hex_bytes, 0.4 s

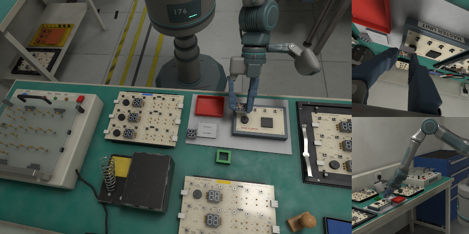R 133 590 325, -11 75 -66, 99 1 -15, 29. Camera 670, -12 88 46, 99 13 0

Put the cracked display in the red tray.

9204CB7AC7EB7FC7FEBCF
